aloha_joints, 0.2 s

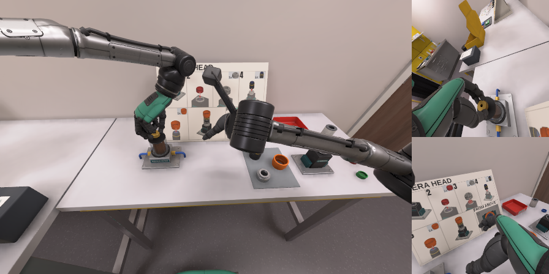R joints 77 40 -69 134 30 -102 134, 483 -48 156, 44 46 -77, 71 -70 -1, 84, tips 15 -3 125, 24 96 125, 6 96 125, -10 40 66, -22 39 60. L joints 126 15 -124 78 116 -109 169, 503 148 128, 0 0 -100, 50 -87 0, 17, tips 15 -31 124, 24 -61 125, 6 -63 125, -10 -43 56, -22 -42 51. Torso joints 223. Base. Head -2 34. Camera 154 -3 429, 73 -2 -68, -3 -100 0
[2.198, 0.268, -2.172, 1.369, 2.019, -1.897, 2.956, 0.17, 0.015, -0.031, 0.124, 0.024, -0.061, 0.125, 0.006, -0.063, 0.125, -0.010, -0.043, 0.056, -0.022, -0.042, 0.051, 1.350, 0.704, -1.209, 2.332, 0.515, -1.784, 2.339, 0.87, 0.015, -0.003, 0.125, 0.024, 0.096, 0.125, 0.006, 0.096, 0.125, -0.010, 0.040, 0.066, -0.022, 0.039, 0.060, 0.223, 0.000, 0.000, 0.000, -0.027, 0.600]

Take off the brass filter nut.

[2.266, 0.192, -2.330, 1.294, 2.235, -1.842, 3.015, 0.02, 0.016, -0.052, 0.117, 0.022, -0.053, 0.122, 0.006, -0.054, 0.121, -0.010, -0.043, 0.056, -0.021, -0.041, 0.051, 1.352, 0.703, -1.208, 2.334, 0.516, -1.786, 2.340, 0.87, 0.015, -0.002, 0.124, 0.024, 0.096, 0.125, 0.006, 0.096, 0.125, -0.010, 0.040, 0.066, -0.021, 0.039, 0.059, 0.223, 0.000, 0.000, 0.000, -0.027, 0.600]
